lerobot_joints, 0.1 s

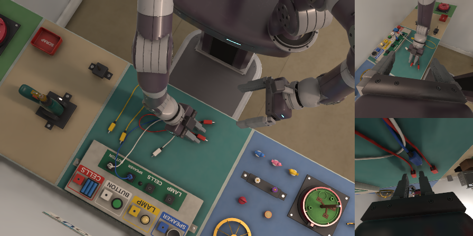R joints -25 64 38 76 -67 -40 2, 362 96 27, 0 65 -76, -100 0 0, 29. L joints 47 8 42 133 77 54 -18, 287 174 297, 43 -69 -58, -90 -39 -21, 94. Torso joints 825. Base. Camera 606 147 1385, -19 -10 -98, -48 87 1
{"right_j1.pos": -24.9, "right_j2.pos": 64.1, "right_j3.pos": 38.4, "right_j4.pos": 76.2, "right_j5.pos": -66.6, "right_j6.pos": -39.7, "right_j7.pos": 1.6, "right_grip.pos": 31, "left_j1.pos": 46.7, "left_j2.pos": 7.9, "left_j3.pos": 41.5, "left_j4.pos": 132.9, "left_j5.pos": 77.1, "left_j6.pos": 53.8, "left_j7.pos": -17.7, "left_grip.pos": 100, "t1.pos": 825.1, "forward.pos": 0.0, "left.pos": 0.0, "turn_left.pos": 0.0}

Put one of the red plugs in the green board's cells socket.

{"right_j1.pos": -25.5, "right_j2.pos": 65.8, "right_j3.pos": 38.1, "right_j4.pos": 74.6, "right_j5.pos": -65.9, "right_j6.pos": -39.7, "right_j7.pos": 1.6, "right_grip.pos": 31, "left_j1.pos": 46.8, "left_j2.pos": 7.9, "left_j3.pos": 41.6, "left_j4.pos": 132.9, "left_j5.pos": 77.0, "left_j6.pos": 53.8, "left_j7.pos": -17.8, "left_grip.pos": 100, "t1.pos": 825.1, "forward.pos": 0.1, "left.pos": 0.0, "turn_left.pos": 0.0}
